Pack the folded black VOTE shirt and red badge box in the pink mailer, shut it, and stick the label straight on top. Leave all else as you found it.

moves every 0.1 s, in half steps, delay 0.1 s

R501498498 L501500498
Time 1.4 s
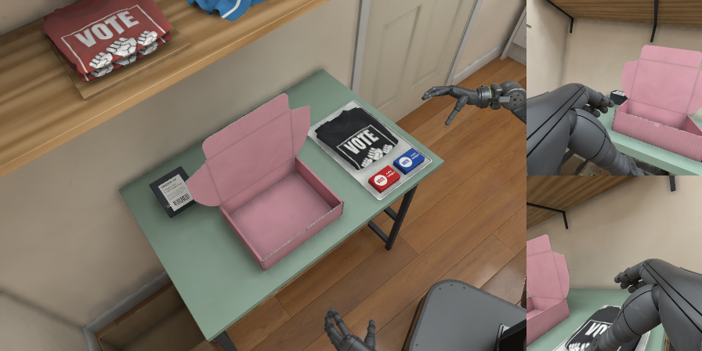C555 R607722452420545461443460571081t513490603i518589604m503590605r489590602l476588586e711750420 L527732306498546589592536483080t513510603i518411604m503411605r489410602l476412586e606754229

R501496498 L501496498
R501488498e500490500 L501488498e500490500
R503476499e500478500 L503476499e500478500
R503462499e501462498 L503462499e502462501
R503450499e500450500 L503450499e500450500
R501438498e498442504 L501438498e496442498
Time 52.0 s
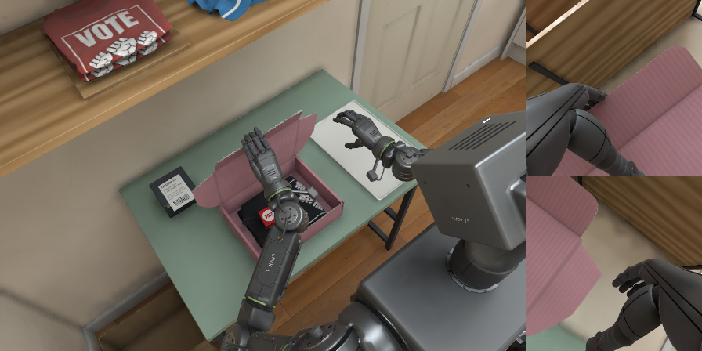C555 R534711427445561557465421551070t513497605i517581606m504580605r489581603l476582589e639694377 L479692398464545582518589459080t513511603i518401600m503410605r489409602l477409584e470713286

L504564493i499520505r500501500l499503502
L504558493i500513503l500499500e512508482
L500556496i500508502
L495556502i500507501r500499500l500498499
L489556512i500507501l500498499
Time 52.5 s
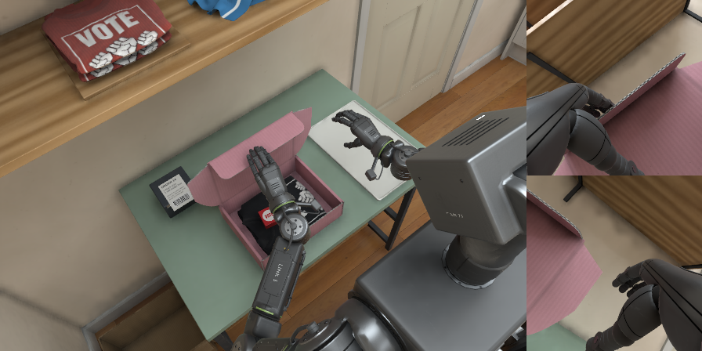C555 R534712428445561557465422551070t513497605i517581606m504580605r489581603l476582589e640694377 L480704397464546581518589458080t513511603i518416606m503410605r490411602l476414587e473716281

L483552518i500504501
L483540518i500502500
L490526510i500501500
Li499500500
Li500499500
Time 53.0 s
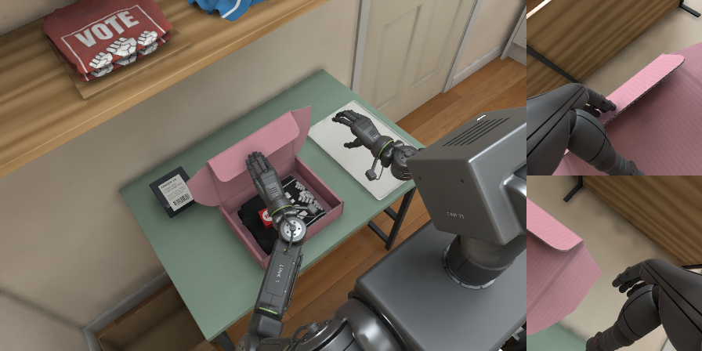C555 R534712428445562557465422551070t513497605i517581606m504580605r489581603l476582589e639694377 L478713400464546581519589457080t513511603i518417606m503410605r490410602l476412586e475717282

Li500498499
Li500498499
Li500498499m500503500
Lm500504501
Li500497499
Li500496499m500504501
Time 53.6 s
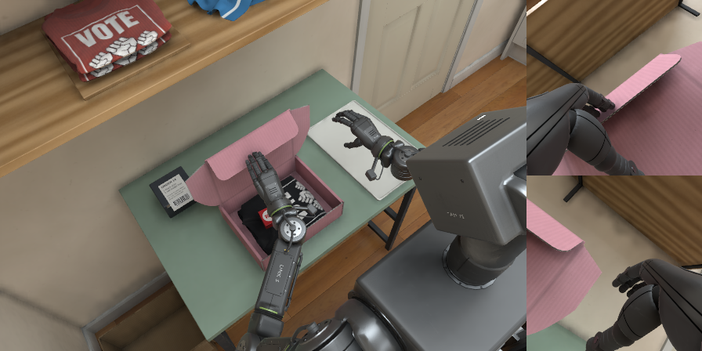C555 R534712428445561557465422551070t513497605i517581606m504580605r489581603l476582589e640694377 L478713400464547581519589457080t513511603i517414605m503408605r490409602l476412586e476717282

Rt499501500m500498500l500499500 Lt500496501i500499500m500505501r500502500l500501500
R496498503499500502500t499506500i500494500m500493500r500494500l501494502 L501498485t500488501i500507500m500510500r500507500l500505503
R494498511496498503500t500512500i500489500m500488500r500489500l500491502 L508492464496500498500t500483502i500512501m500515501r500513500l500508504
R489496521493496505500t500511500i500489500m500493501r500489500l500490502 L517486434t500486500i500513500r500512500
R486494531492494507500t500504500i500496500m500495501r500496500l500494501 L519478408496500495500t500489500i500512500m500513501r500512500l501508503e482496427
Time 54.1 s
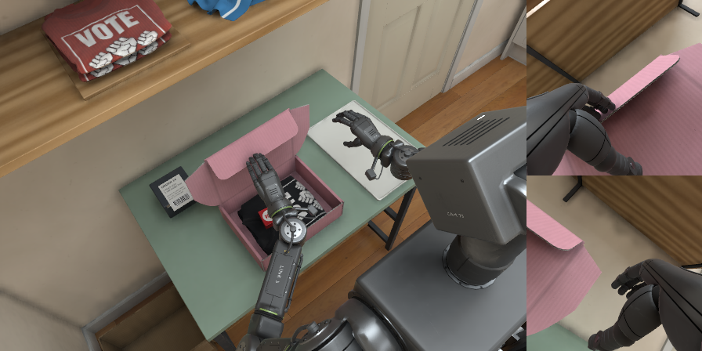C555 R533712428445561557466422552059t512503605i517575606m504574605r489575603l477576591e639694377 L479713399464547581519588457071t513500605i517419605m503414605r490416602l476417588e475717281

R481492540488492510500t500503500i500497500m500497500r500497500 L500480389495500493500t500496500i500505500m500512500r500511500l501508502
R476492549485492510500t500505500i500497500 L467482378494500490500t499497500i500505500m500510500r500505500l500509502
R472490557483490511500t500499500i501500500r500499500e471494530 L427486373496500486500t500492500i500504500m500500499r500504500
R469490563483490511500t500501500i500499500r500499500e465494531 L397492370495500484500t499500500i500501500m500499500r500501500l500501500
R466490564484490512500e460496533 L374494379496500482500t500497500i500502500m500502500r500502500l500501500
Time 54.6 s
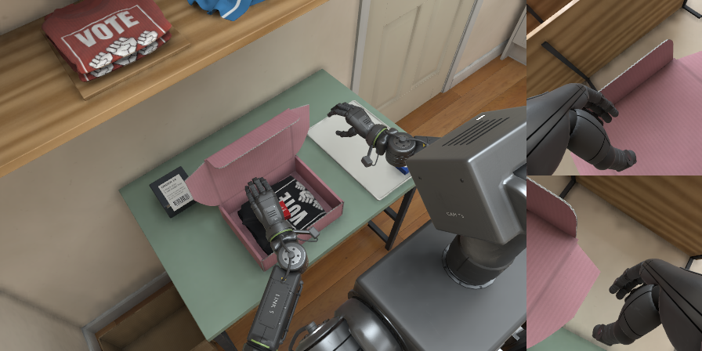C555 R529711436439562549467424556044t513511605i518568606m504568605r489569603l477570592e636694381 L477710379467551579523586454046t513489605i517431605m503430605r490430602l477429592e469713263

R464490563484492512500 L359496391495500479500t501487498i500508500m500508500
R462492559485492510500 L348494433498502474500t500501500i500501500m500503500e432394423
R460494554488494510500 L340492485498502470500m500501500e441420475
R459494548492494507500 L341492540499500468500e449456532
R456496545493496505500 L347492580500500466500e456484574
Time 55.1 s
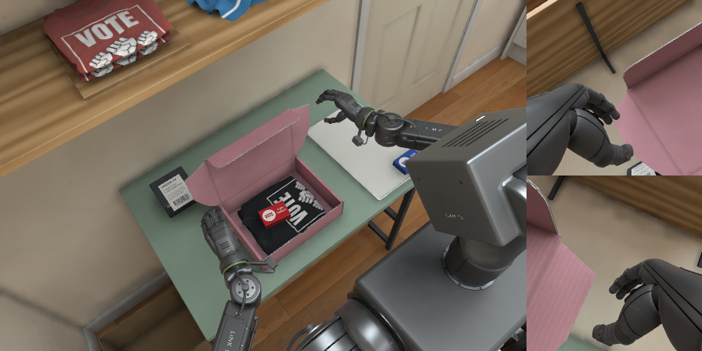C555 R522709448431562538469428562044t513511605i517568606m504568605r489568603l477570592e627694387 L450710362476558578535580451039t513485604i517434605m503433605r490432602l477430592e455695243

R453496541 L365490601500500470500e461496599
R453496536 L386490607501500476500e468500612
R455498530 L414490611500500482500
R461498527 L436492611
R468498522 L457492602
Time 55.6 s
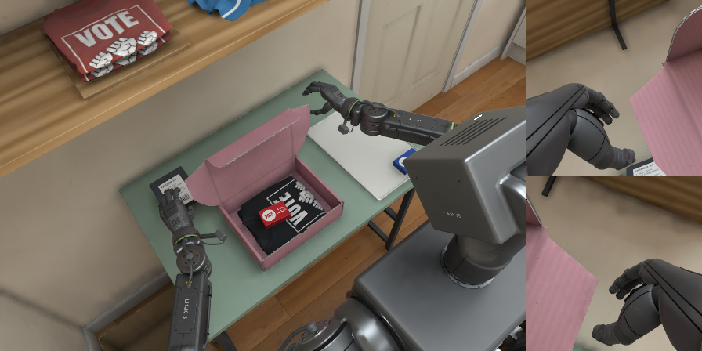C555 R512709456429562535470429564044t513511605i517568606m504568605r489568603l477570592e617694392 L425710380488562578549572451043t512489605i517432605m503432605r490432602l477430592e448693259

R475498516 L474494588
R484498509 L486494561
L494496533
hold
hold
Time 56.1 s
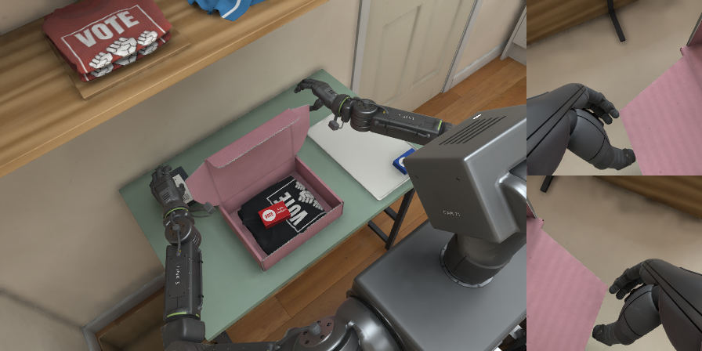C555 R507709460429562535470430564044t513511605i517568606m504568605r489568603l477570592e611694393 L419709396490562578551571451043t512489605i517432605m503432605r490432602l477430592e448693276

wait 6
L501500498
hold
L501500498
hold
hold
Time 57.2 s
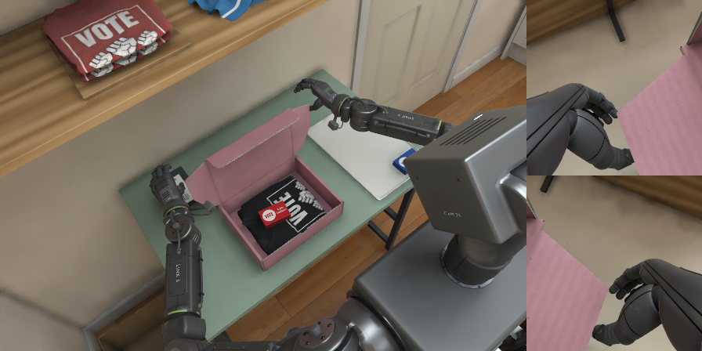C555 R507709460429562535470429564044t513511605i517568606m504568605r489568603l477570592e611694393 L418709396489562578551571451043t512489605i517432605m503432605r490432602l477430592e448693277

R494498494498500499500 L507498504499500497500
R490500490496500498500 L513500509497500496500
R491500484 L520500506
R497500476 L523500494
R508500468 L527500483
R513502462 L532500474
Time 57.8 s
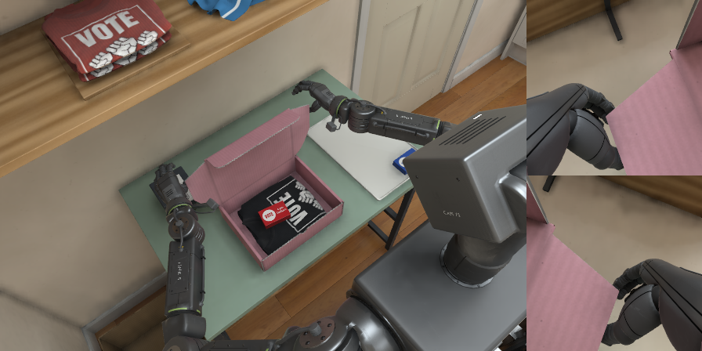C555 R506709458430563534469431565044t513511605i517568606m504568605r489568603l477570592e611693394 L421709397490563577552569450043t512489605i517432605m503432605r490432602l477430592e447693277

R518504457 L535502469e499500472
R519506456 L537506468e500502470
R516508452500500500500 L540508471t502501500e502506474
R510510451 L544510476t503501500e507512479
R501510451t503499500 L547510484t505501500e510514485
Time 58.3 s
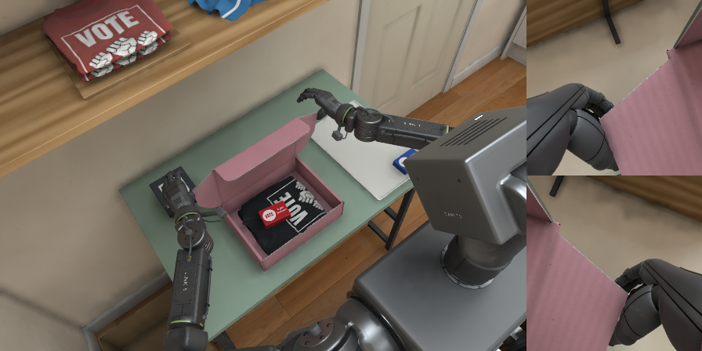C555 R509710450430563534469431565043t509512604i517568606m504568605r489568603l477570592e616695391 L427710391490563577552569450043t509488604i517432605m503432605r490432602l477430592e447693271

R495510450t506499500 L550510490t507502500e513516493
R485508451t508499500 L553510499t508502500
R480508453t508499500e489514492 L552510505t508501500
R475506457t506499500 L549508510
R474506459 L548504512
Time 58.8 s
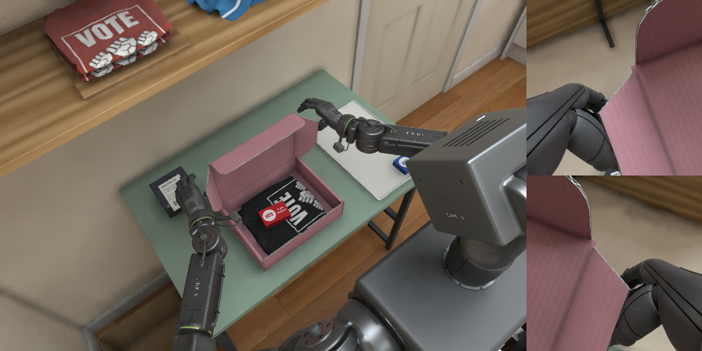C555 R508712441430563533468431565044t514511604i517568606m504568605r489568603l477570592e618697389 L436712389491563577551569449044t514490604i517432605m503432605r490432602l477430592e449695269

R474504464 L544502512t502500501
R475502466 L539500512t501500501
R478500473504502502500t501499501 L534500513502500501500t501500501
R478500477 L529500513504500502500
R483500484503500504500 L521500511504500502500
